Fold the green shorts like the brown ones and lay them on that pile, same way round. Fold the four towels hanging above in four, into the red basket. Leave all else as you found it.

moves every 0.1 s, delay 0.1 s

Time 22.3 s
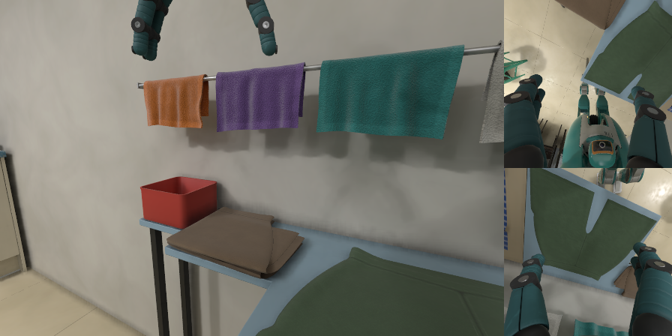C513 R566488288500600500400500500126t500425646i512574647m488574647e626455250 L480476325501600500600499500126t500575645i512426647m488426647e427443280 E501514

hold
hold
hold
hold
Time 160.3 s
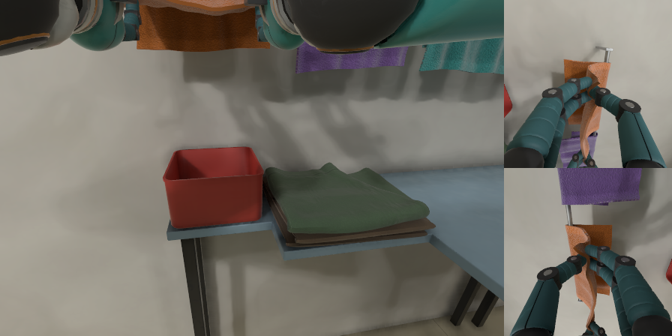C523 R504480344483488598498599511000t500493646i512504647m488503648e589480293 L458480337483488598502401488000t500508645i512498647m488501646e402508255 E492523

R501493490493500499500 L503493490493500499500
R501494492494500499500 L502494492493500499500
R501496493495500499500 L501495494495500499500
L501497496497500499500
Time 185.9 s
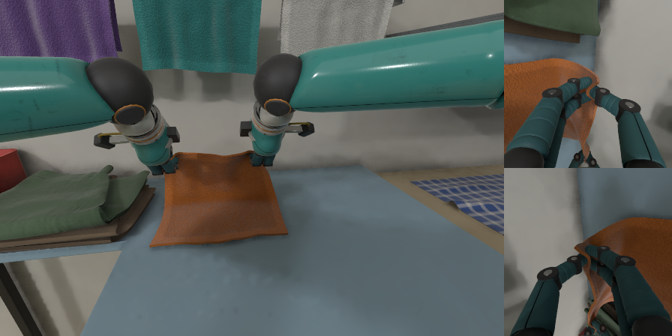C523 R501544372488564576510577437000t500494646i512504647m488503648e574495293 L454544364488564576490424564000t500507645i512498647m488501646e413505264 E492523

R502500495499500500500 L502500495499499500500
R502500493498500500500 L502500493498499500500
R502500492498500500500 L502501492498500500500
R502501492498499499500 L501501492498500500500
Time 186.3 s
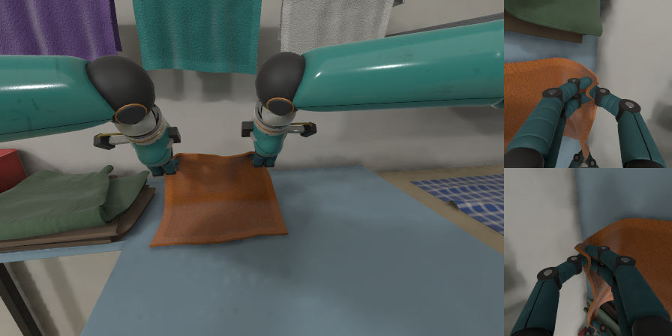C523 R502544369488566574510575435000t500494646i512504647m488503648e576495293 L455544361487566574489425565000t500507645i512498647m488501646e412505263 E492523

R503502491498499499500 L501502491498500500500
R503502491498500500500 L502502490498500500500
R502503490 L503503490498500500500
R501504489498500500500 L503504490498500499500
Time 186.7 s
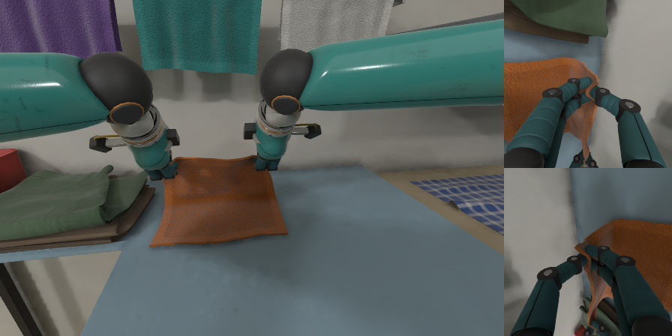C523 R503545366488567573511574433000t500494646i512504647m488503648e578495293 L455545358487567573489426567000t500507645i512498647m488501646e411505263 E492523

R502506489 L502506489498500499500
R503507489498500499500 L502507489498500500500
R503507489498500499500 L502507489498500500500
R502507489497500500500 L502507489498500500500
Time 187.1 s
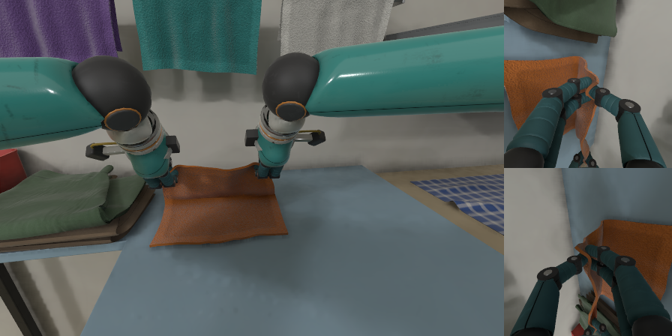C523 R504547360488570571512572431000t500494646i512504647m488503648e581496292 L457548352488570571488428569000t500507645i512498647m488501646e409507261 E492523

R502508489497500500500 L502508489498500500500
R502508490498500500500 L502508490497500499500
R502509490498500500500 L502509490497500499500
R502510490497500499500 L501509490498500500500
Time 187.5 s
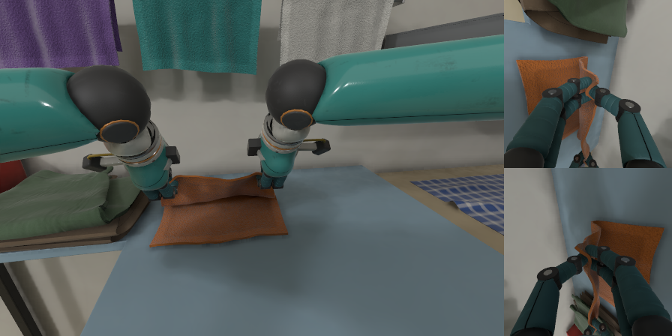C523 R505550356488572569512570429000t500494646i512504647m488503648e582497291 L458551348488572568488431571000t500507645i512498647m488501646e409509260 E492523

R502510490497500499500 L502510490498500500500
R501510491498500500500 L502510491497500499500
R502511492498500500500 L502511491497500499500
R502511492498500499500 L501510492498500500500
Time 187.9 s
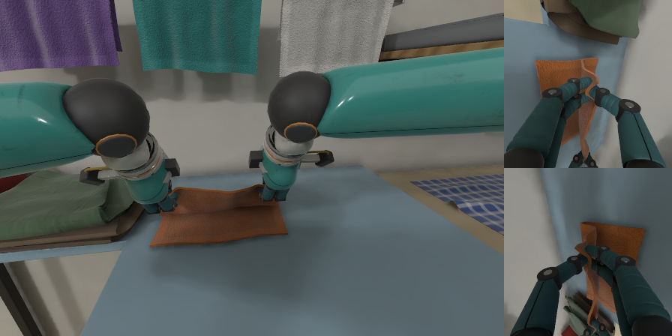C523 R506555352489574566512567427000t500494646i512504647m488503648e583499290 L458555344489574566487433573000t500507645i512498647m488501646e408511258 E492523

R501510493498500499500 L501510493498500500500
R500509494498500500500 L501510494498500500500
R501510494498500500500 L501510494498500500500
R501510494498500500500 L501509494498500499500
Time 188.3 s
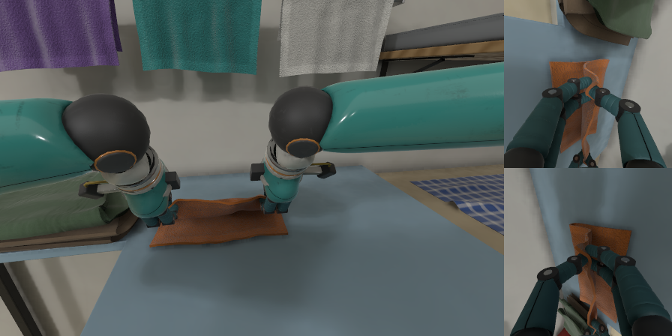C523 R506559349489576564513565425000t500494646i512504647m488503648e583501289 L459559341489576564487435575000t500507645i512498647m488501646e408512257 E492523

R500509495498500500500 L501509495498500499500e501507496
R500508496498500500500 L501508496
R501508497 L501508497499500500500
R501507497499500500500 L500507497499500500500
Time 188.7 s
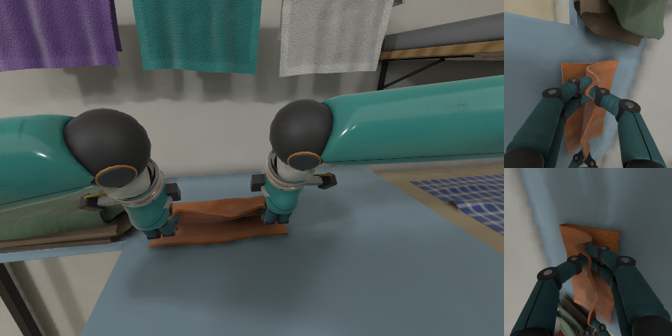C523 R507563346489578562513563423000t500494646i512504647m488503648e583503288 L459563338489578562487437577000t500507645i512498647m488501646e408515256 E492523

R500506498 L500506498499500500500
R500503499499500500500 L500503499
hold
hold
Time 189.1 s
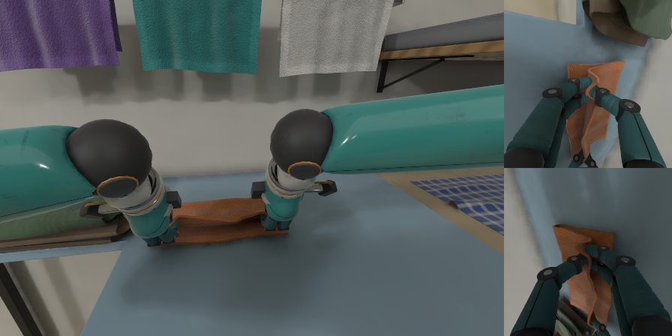C523 R507566345489579561513562422000t500494646i512504647m488503648e583504288 L459566337489579561487438577000t500507645i512498647m488501646e409516255 E492523

L500500500
R500500500i500477487 Lt500474484i500523486
Rt500519488i500486491m500484490 Lt500482489i500514490m500511492
R500500499t500500496i500503497m500502496 Lt500500497i500496497m500493498
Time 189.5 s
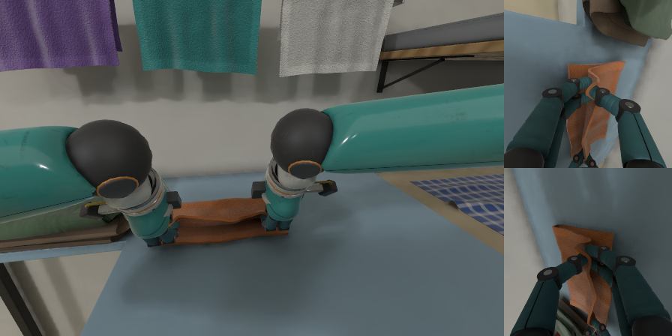C523 R507566345489579561513562422000t500494646i512504647m488504648e583504288 L459566337489579561487438577000t500507645i512498647m488501646e409516255 E492523

Rt500487500i500514500m500515499 L500499499t500513501i500484499m500481501
Rt500484501i500516500m500517500 Lt500516502i500483500m500479502
R500500499t500484502i500515501m500516501 L500500499t500517503i500483501m500481502
Rt500493501i500507500m500507500 L500500499t500507501i500493501m500492501
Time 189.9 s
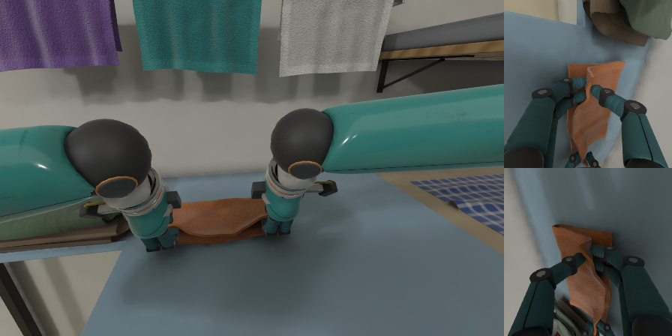C523 R507566345489579561513562422017t500482645i512516646m488517646e584504288 L459566337489579561487438577018t500518645i512484646m488483647e408516255 E492523

R501500499t500499500i500502500m500502500 Lt500501500m500499500
R501500499500500499500i500499500m500499500 L500499499499501500500i500501500
R500500499
R499499499 Lt500499500i500501500
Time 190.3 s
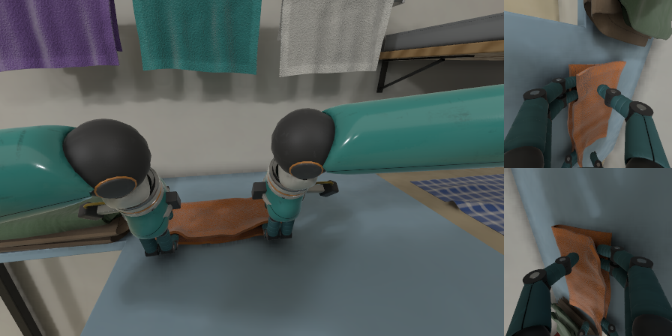C523 R507566345490579561513561422026t500478645i512521646m488521647e584504288 L459566337490579560487439578026t500522646i512479647m488479647e408516255 E492523

hold
hold
hold
R501500498 L501500497
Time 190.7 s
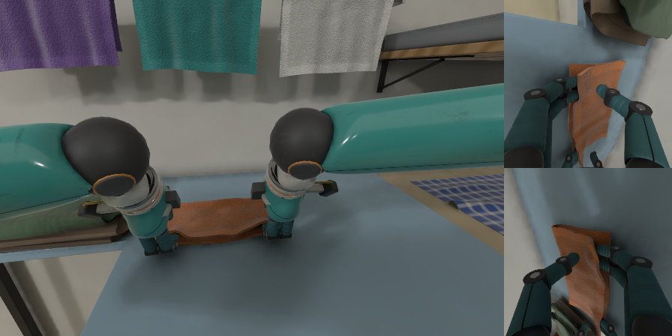C523 R507566344490579561514561422025t500479645i512520646m488520647e584504288 L460565337490579560487439578025t500521646i512480647m488480647e408515255 E492523

R501500495 L501500494
R501500493499501500500 L501500493
R501500492498501500500 L501500493499499499500
R501500492498500500500 L502500492498499499500
